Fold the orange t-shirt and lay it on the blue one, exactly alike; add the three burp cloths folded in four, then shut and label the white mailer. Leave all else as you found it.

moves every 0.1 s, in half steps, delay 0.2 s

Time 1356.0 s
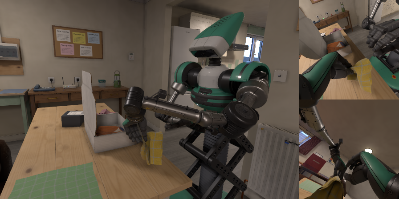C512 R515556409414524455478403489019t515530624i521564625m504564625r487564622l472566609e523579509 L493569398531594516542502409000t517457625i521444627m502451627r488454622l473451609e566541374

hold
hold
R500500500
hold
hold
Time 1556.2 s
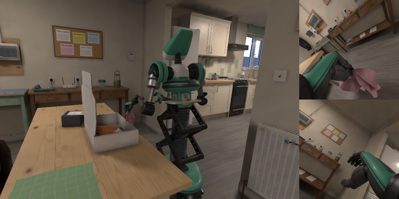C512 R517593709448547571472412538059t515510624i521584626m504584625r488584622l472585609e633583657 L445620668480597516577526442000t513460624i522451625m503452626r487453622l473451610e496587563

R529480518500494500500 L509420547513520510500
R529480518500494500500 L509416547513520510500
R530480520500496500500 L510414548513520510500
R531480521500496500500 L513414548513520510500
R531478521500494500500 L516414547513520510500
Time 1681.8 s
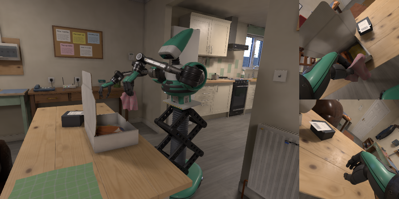C512 R405568588484598493410483459019t515530624i521564625m504564625r487564622l472566609e473520679 L468544501515598508587483547000t518457625i522444627m506447627r487453622l472451609e549513459

hold
hold
hold
hold
hold
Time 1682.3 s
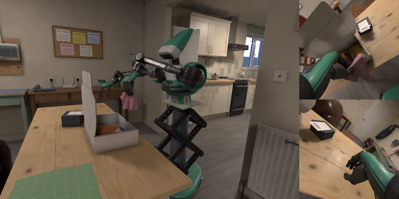C512 R405568589484598493410483459019t515530624i521564625m504564625r487564622l472566609e473520679 L468544502516598508587483547000t518457625i522444627m506447627r487453622l472451609e549513459

hold
hold
hold
hold
hold
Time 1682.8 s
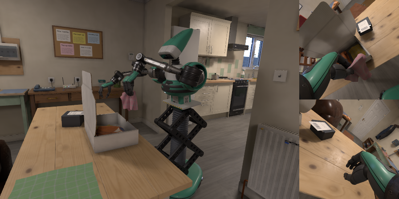C512 R405568589484598493410483459019t515530624i521564625m504564625r487564622l472566609e473520679 L468544502516598508587483547000t518457625i522444627m506447627r487453622l472451609e549513459

hold
hold
hold
hold
hold
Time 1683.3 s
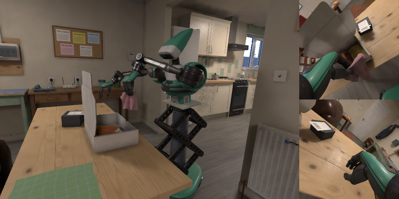C512 R405568589484598493410483459019t515530624i521564625m504564625r487564622l472566609e473520679 L468544502516598508587483547000t518457625i522444627m506447627r487453622l472451609e549513459

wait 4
L505508503
L509518505501500498500
L510524506
L510526506501500498500
L509528505502500497500
L507530504
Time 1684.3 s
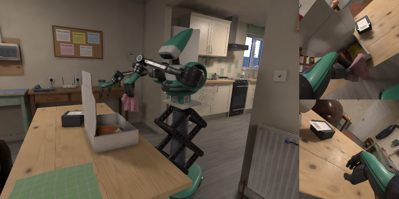C512 R405568589484598493410483459019t515530624i521564625m504564625r487564622l472566609e473520679 L470548503516598508587482547000t518457625i522444627m506447627r487453622l472451609e550514459

L505534503501500498500
L502538501
L498540499
L498540499
L497536498
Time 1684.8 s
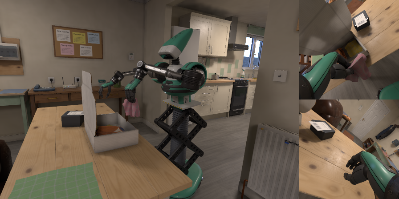C512 R405568589484598493410483459019t515530624i521564625m504564625r487564622l472566609e473520679 L471557504518598509586480546000t518457625i522444627m506447627r487453622l472451609e551518458

L493530496
L485522491501500503500
L474518484
L466514479498500503500e485500505
L461514479e482498506
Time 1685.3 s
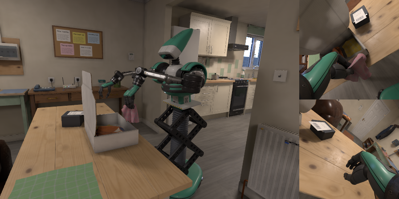C512 R405568589484598493410483459019t515530624i521564625m504564625r487564622l472566609e473520679 L469566502518598510586480546000t518457625i522444627m506447627r487453622l472451609e551522458

L461512479498500503500
L463512480498500503500
L466512482498500503500
L470512484
L473512483498500503500
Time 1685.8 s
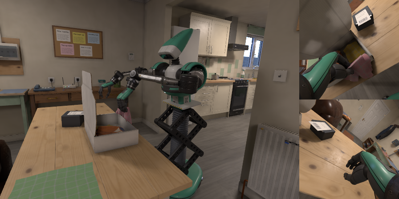C512 R405568589484598493410483459019t515530624i521564625m504564625r487564622l472566609e473520679 L459570497516598508587482546000t518457625i522444627m506447627r487453622l472451609e547523460

L474512484
L475512487
L477510488498500503500
L479508488
L483508490
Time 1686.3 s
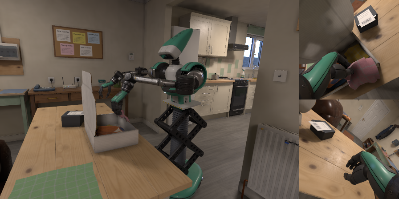C512 R405568589484598493410483459019t515530624i521564625m504564625r487564622l472566609e473520679 L452573493514599507587484546000t518457625i522444627m506447627r487453622l472451609e543525462

L490504494
hold
hold
hold
hold
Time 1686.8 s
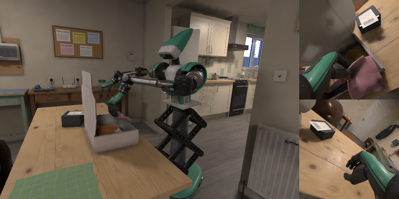C512 R405568589484598493410483459019t515530624i521564625m504564625r487564622l472566609e473520679 L447575490513599506587486546000t518457625i522444627m506447627r487453622l472451609e541525463

hold
hold
hold
hold
L495502497
L489506491
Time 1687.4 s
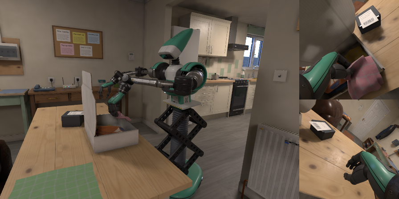C512 R405568589484598493410483459019t515530624i521564625m504564625r487564622l472566609e473520679 L447575490513599506587486546000t518457625i522444627m506447627r487453622l472451609e541525463

L486510489
L484512488
L482512487501498503500e490500505
L481512486e490498505
L481512486
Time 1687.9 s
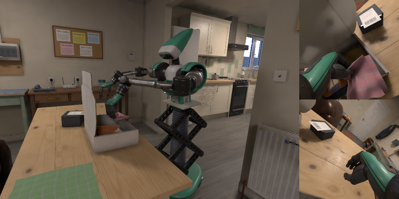C512 R405568589484598493410483459019t515530624i521564625m504564625r487564622l472566609e473520679 L444577488513599507587486546000t518457625i522444627m506447627r487453622l472451609e539526464

L481514486
L479516485
L478518487
L478518487
L478518487
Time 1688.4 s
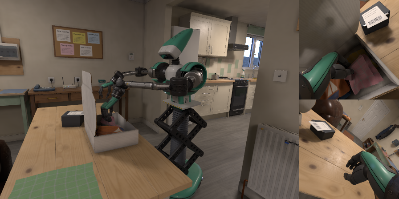C512 R405568589484598493410483459019t515530624i521564625m504564625r487564622l472566609e473520679 L438582484512599507587486547000t518457625i522444627m506447627r487453622l472451609e536527466

L478516487
L479516488
L479514488499500502500
L479514488
L481510489499500502500
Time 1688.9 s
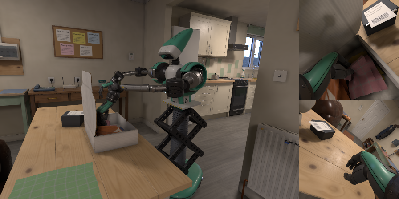C512 R405568589484598493410483459019t515530624i521564625m504564625r487564622l472566609e473520679 L432587481512599507587486547000t518457625i522444627m506447627r487453622l472451609e531529469

L483510490499500502500
L485508491498500503500
L486508492
hold
hold
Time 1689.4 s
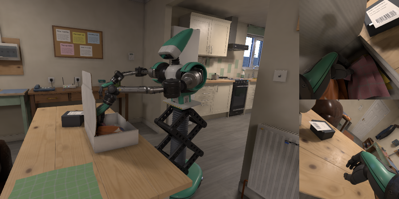C512 R405568589484598493410483459019t515530624i521564625m504564625r487564622l472566609e473520679 L427590478510599506588488547000t518457625i522444627m506447627r487453622l472451609e528531473

L500498500
hold
Lt502460478
L498500499t501472486i498517492m498507495r500495500l499495501
Lt498497496i499500498m498494498r500490500l499486501
Lt497515499i500490499m498486499r499481500l500480501
Lt498519499i500488498r500486500l501484500
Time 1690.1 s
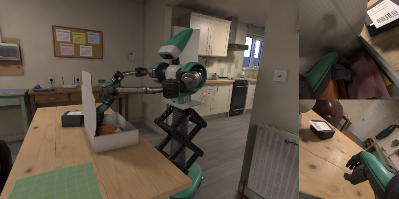C512 R405568589484598493410483459019t515530624i521564625m504564625r487564622l472566609e473520679 L426590477510599506588488547000t518457625i521443627m505447626r487451622l471449609e527531473

Lt498520500i500488499m500489500
Lt499509500i500495500m500496500r501495500l501496499
Lt500502500
Lr500497500
L498498499t500498500i500501500
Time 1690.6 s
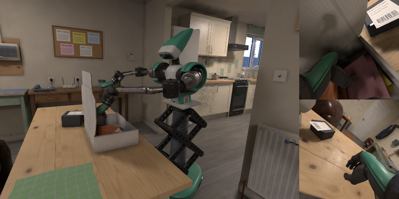C512 R405568589484598493410483459019t515530624i521564625m504564625r487564622l472566609e473520679 L426590477510599506588488547029t515476624i521431625m504432625r488434622l472430609e527531473

L497498498
hold
L498496499
L498492499
L498490499
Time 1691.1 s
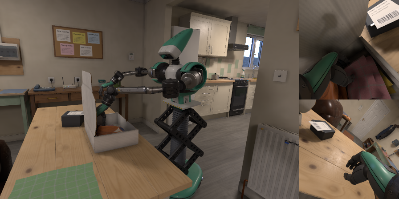C512 R405568589484598493410483459019t515530624i521564625m504564625r487564622l472566609e473520679 L425590477510599506588488547027t515474624i521432625m504432625r487432622l472429609e527531474

L500488500
L500484500
L503478502
L508470502
L514458504e511476486
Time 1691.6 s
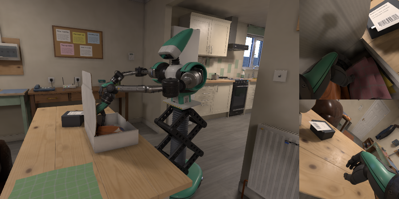C512 R405568589484598493410483459019t515530624i521564625m504564625r487564622l472566609e473520679 L425587477510599506588488547027t515474624i521432625m504432625r487432622l472429609e526530474

L520452505
L526450507
L528454508
L517470506
hold
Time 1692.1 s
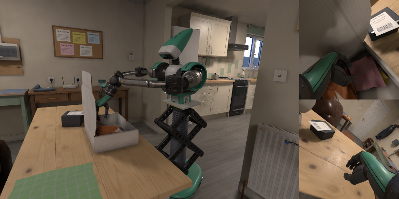C512 R405568589484598493410483459019t515530624i521564625m504564625r487564622l472566609e473520679 L430575478510599506588489547027t515474624i521432625m504432625r487432622l472429609e530525470

L500500500
hold
R502498497t500497500i500503500m500503500r500503500l500503500 L502498501t500503500i500497500m500497500r500497500l500497500
R510492483502498497500t500493500i500507500m500507500r500508500l500507500 L506488501498500503500
R519488465504496493500r500507500 L508480502496500507500
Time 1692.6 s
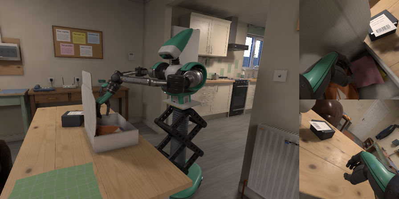C512 R405568589484598493410483459019t515530624i521564625m504564625r487564622l472566609e473520679 L431573479510599506588488547027t515474624i521432625m504432625r487432622l472429609e532524468

R526484453505494491500 L511476505495500509500
R528482447506494490500 L511472505495500509500
R528482449506494490500 L511472505495500509500
R523486458503494490500 L510478503496500507500
R515490476 L505488503
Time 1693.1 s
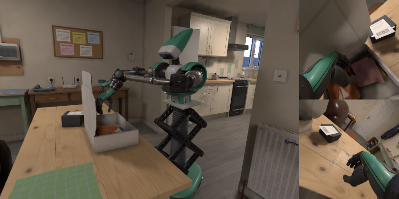C512 R411565578492600496411491455033t515523624i521571625m504571625r487571622l472573609e467520673 L434567480503600502588497547033t515477624i521429625m504429625r487429622l472427609e536523466

R504496493501500498500 L501494503499500502500
hold
R500500500 L500500500
hold
hold
hold
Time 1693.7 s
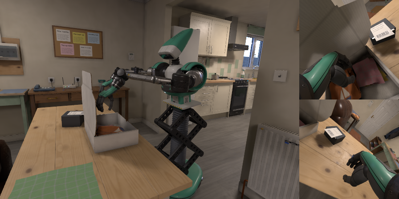C512 R413563573495600498412495453033t515523624i521571625m504571625r487571622l472573609e463520668 L434564480500600500588500547033t515477624i521429625m504429625r487429622l472427609e537522464

L503500499
hold
L500500500
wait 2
B500503500
B500510500
B501521500
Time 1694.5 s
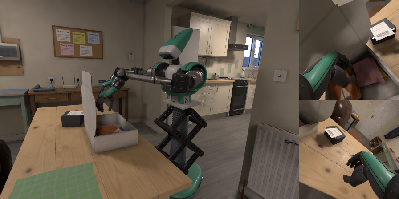C512 R413563573495600498412495453033t515523624i521571625m504571625r487571622l472573609e463520668 L434565480500600500588500547033t515477624i521429625m504429625r487429622l472427609e538522464

B502532500
B502542500
B502550500
B502556500
B502560500
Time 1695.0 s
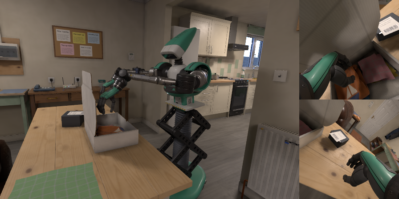C512 R418563562496600497412495453033t515523624i521571625m504571625r487571622l472573609e469520656 L440565468500600500588500547033t515477624i521429625m504429625r487429622l472427609e543522452

B502562501
B503562501
B503560500
B502556500
B502549500
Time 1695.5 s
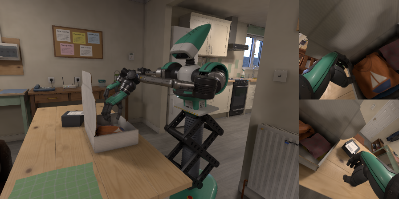C512 R433563531495600498412495453033t515523624i521571625m504571625r487571622l472573609e483520627 L455565438500600500588500547033t515477624i521429625m504429625r487429622l472427609e558522423

B502542500
B501533500
B501522500
B501511500
B502508500
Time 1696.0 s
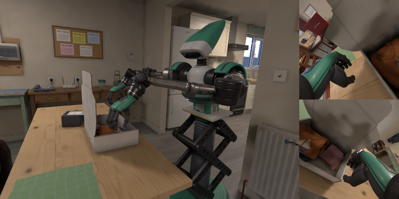C512 R444563508495600498412495453033t515523624i521571625m504571625r487571622l472573609e494520604 L466565415500600500588500547033t515477624i521429625m504429625r487429622l472427609e569522400

B505516500
B511530500
B515543500
B517550500
B517549500
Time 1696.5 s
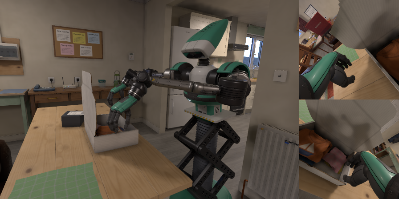C512 R446564504496600497412494453033t515523624i521571625m504571625r487571622l472573609e496520594 L467564410500600499588500547033t515477624i521429625m504429625r487429622l472427609e571522391

B515541500
B510528500
B505513500
hold
hold
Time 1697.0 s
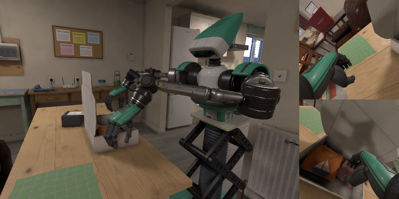C512 R450563474495600498412495453033t515523624i521571625m504571625r487571622l472573609e500520570 L472565380500600501588499547033t515477624i521429625m504429625r487429622l472427609e575522366

hold
hold
hold
hold
hold
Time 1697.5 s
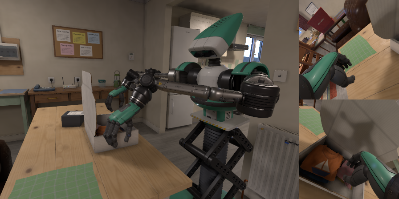C512 R450563475495600497412495453033t515523624i521571625m504571625r487571622l472573609e500520569 L472565381500600500588500547033t515477624i521429625m504429625r487429622l472427609e575522366

hold
L483510494
L464524485501500503500
L454534484
L449538483501500503500
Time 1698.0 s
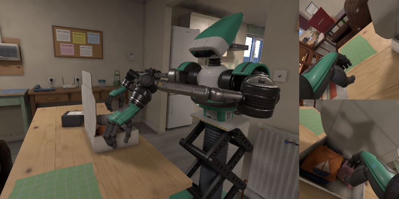C512 R450563474495600497412495453033t515523624i521571625m504571625r487571622l472573609e500520569 L470565380500600500588500547033t515477624i521429625m504429625r487429622l472427609e574523366

L448544482502500504500
L448548482
L449552481500500504500
L452556483500500504500
L458556484
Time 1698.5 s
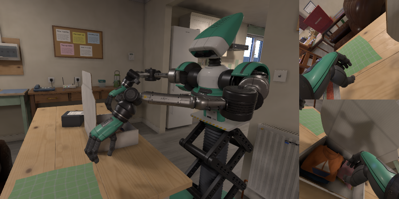C512 R450563474495600498412495453033t515523624i521571625m504571625r487571622l472573609e500520569 L458575376499600502588500547033t515477624i521429625m504429625r487429622l472427609e564528374

L463554487
L468550490
L475542492
L485524493
hold
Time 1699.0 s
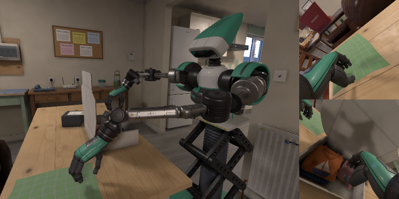C512 R450563474495600498412495453033t515523624i521571625m504571625r487571622l472573609e500520569 L446592372497600502588501547033t515477624i521429625m504429625r487429622l472427609e553533388

L500500500
hold
hold
L500500500
L500502500
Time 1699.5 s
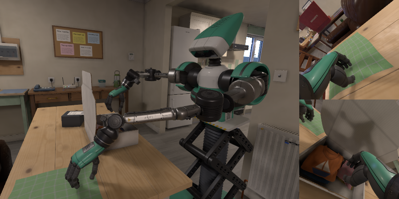C512 R450563474495600498412495453033t515523624i521571625m504571625r487571622l472573609e500520569 L444595371497600502588502547033t515477624i521429625m504429625r487429622l472427609e550534392

L500504500
hold
L500502500
L499502502
L501502503
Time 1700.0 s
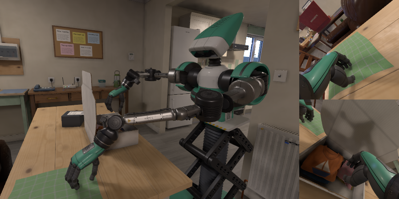C512 R450563474495600498412495453033t515523624i521571625m504571625r487571622l472573609e500520569 L444596371497600502588502547033t515477624i521429625m504429625r487429622l472427609e550535393

L502502501
L501504498
hold
L499500502
hold
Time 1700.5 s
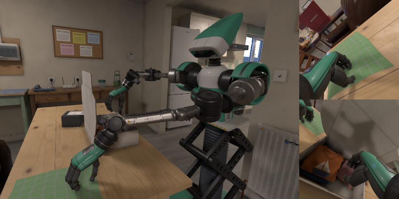C512 R450563474495600498412495453033t515523624i521571625m504571625r487571622l472573609e500520569 L444597371497600502588502547033t515477624i521429625m504429625r487429622l472427609e550535393

hold
hold
L502500501
L505502503
L511504505
L515504507
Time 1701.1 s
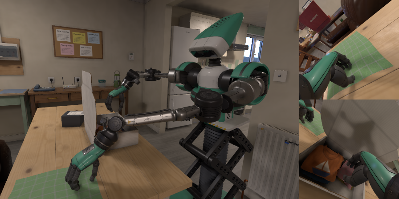C512 R450563474495600498412495453033t515523624i521571625m504571625r487571622l472573609e500520569 L444597371497600502588502547033t515477624i521429625m504429625r487429622l472427609e550535393

L520504510t500501501
L523506512t500502501
L525506513
L528506515t500504501
L530506516t500505501
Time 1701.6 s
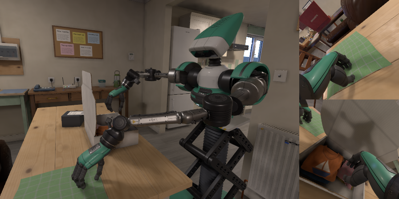C512 R450563474495600497412495453033t515523624i521571625m504571625r487571622l472573609e500520569 L448597374496600502588502547030t515474624i521429625m504429625r487429622l472427609e555537386

L530506516t500506501
L530506516
L532506517t501506501
L530506516t501506501
L528506515
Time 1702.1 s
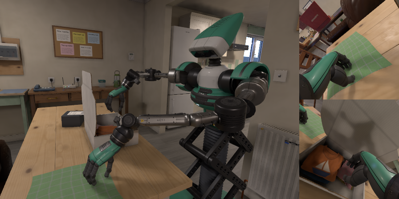C512 R450563474495600497412495453033t515523624i521571625m504571625r487571622l472573609e500520569 L456597378496600502588502547032t515476624i521429625m504429625r487429622l472427609e563538378

L525506513
L522506511
L515506507
L508506502t500504500
hold
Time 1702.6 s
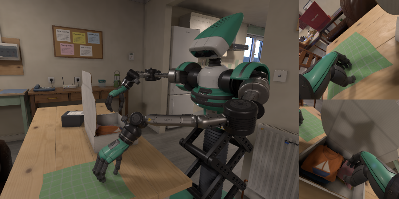C512 R450563474495600497412495453033t515523624i521571625m504571625r487571622l472573609e500520569 L462597381496600502588502547034t516478625i521429625m504429625r487429622l472427609e568538374

Lt499503500
hold
L503506502
L507506504
L513504506t499502500
L518504509
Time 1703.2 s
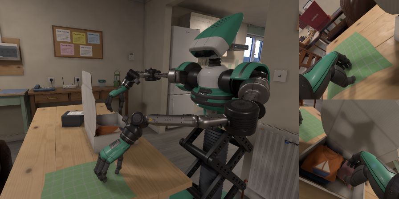C512 R450563474495600497412495453033t515523624i521571625m504571625r487571622l472573609e500520569 L463597382497600502588502548035t515479624i521429625m504429625r487429622l472427609e569539373

L523506512t500501500
L527506514
L530504516
L532504517t500502501
L534506518
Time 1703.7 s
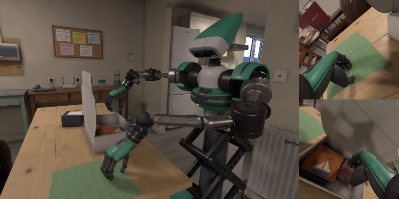C512 R450563474495600497412495453033t515523624i521571625m504571625r487571622l472573609e500520569 L468597384496600502588502548033t515477624i521429625m504429625r487429622l472427609e573539370

L534506518
L534506518501500498500
L535506519t501504501
L534506518
L534506518
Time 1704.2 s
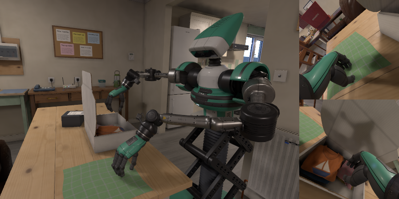C512 R450563474495600497412495453033t515523624i521571625m504571625r487571622l472573609e500520569 L477597389496600502588502547032t515476624i521429625m504429625r487429622l472427609e579540367

L535506519t500504501
L535506519t500505501
L534506518
L534506518t500505500
L534506518
